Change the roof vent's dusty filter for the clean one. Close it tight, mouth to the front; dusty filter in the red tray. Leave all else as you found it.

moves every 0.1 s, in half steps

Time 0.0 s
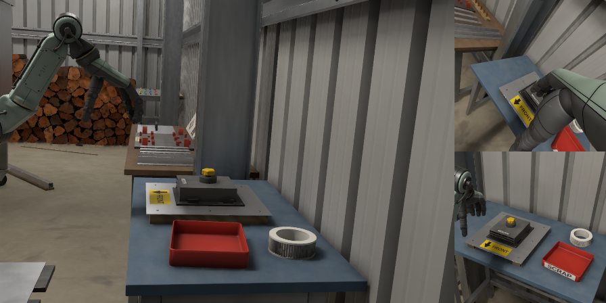C511 R421544587500600500584500555115t519487648i527625649m505626650r484626645e345555567

hold
B502500499
B508500495
B516500491
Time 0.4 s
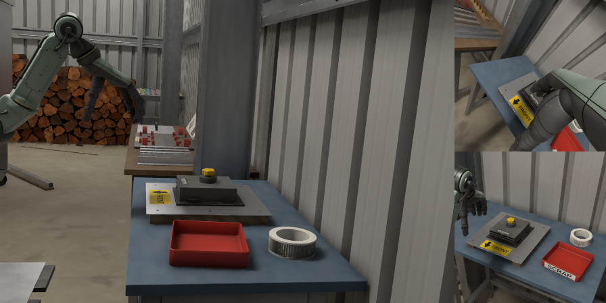C511 R422544587501600500584499554115t519487648i527625649m505626650r484626645e347555568

B525500486
B532499482
B539499477
R502500499 B544499476
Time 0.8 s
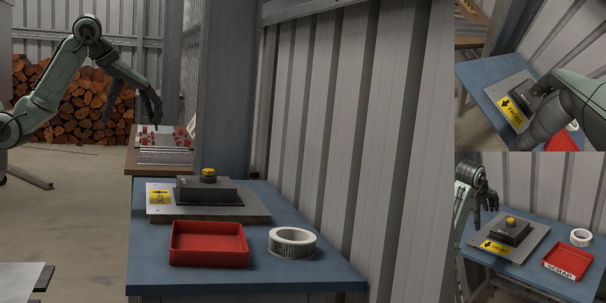C511 R437544584500600500587500549115t519487648i527625649m505626650r484626645e359555569

R502500499 B549499473
B554499470
B558498468
B560498466
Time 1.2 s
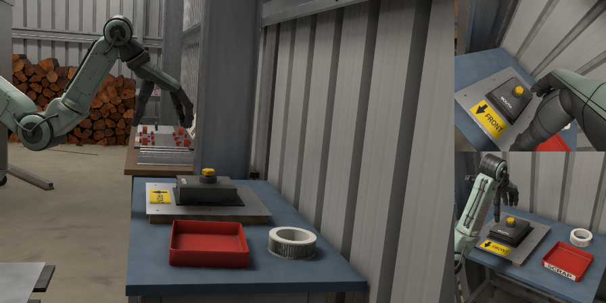C511 R460544578500600500592500540115t519487648i527625649m505626650r484626645e380555570

B561498466
B561498467
B559498467
B557498468
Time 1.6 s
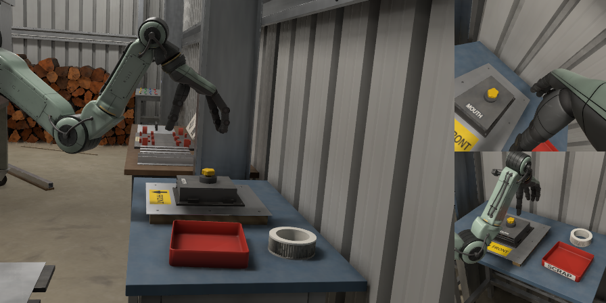C511 R485544568500600500595500530115t519487648i527625649m505626650r484626645e404554570

B555498470
B551498472
B546499475
B540499479
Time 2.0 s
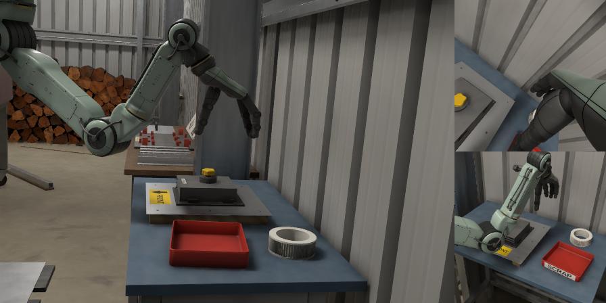C511 R504544559500600500598500522115t519487648i527625649m505626650r484626645e424554567

B533499482
R496498501 B525499486
B518499491
B510500495
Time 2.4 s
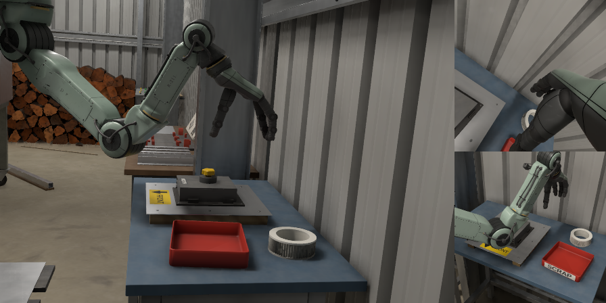C511 R512544554500600500598500518115t519487648i527625649m505626650r484626645e435555565

hold
hold
hold
hold
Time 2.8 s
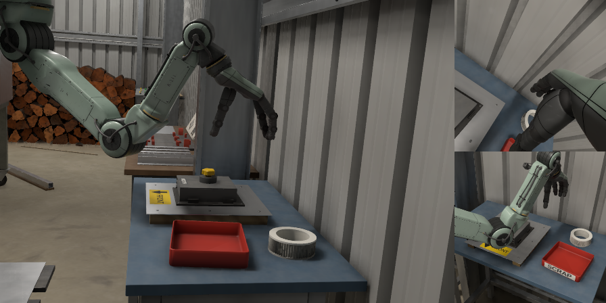C511 R512544554500600500598500518115t519487648i527625649m505626650r484626645e435555565

hold
hold
hold
hold
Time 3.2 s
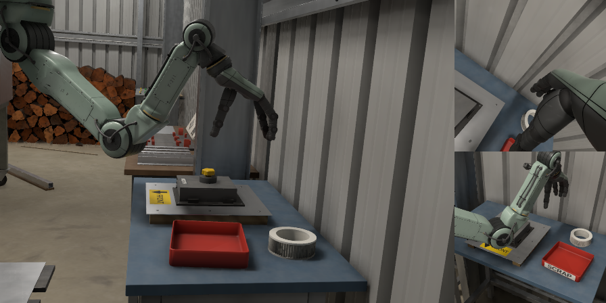C511 R512544554500600500598500518115t519487648i527625649m505626650r484626645e435555565

R500500500
R500502500e496498501
Re491494505
Re488492505
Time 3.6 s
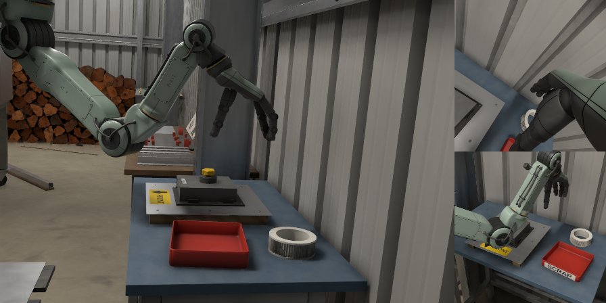C511 R512544554500600500598500518115t519487648i527625649m505626650r484626645e434554565

Re487490506
Re484488506
Re482486507
Re482484507
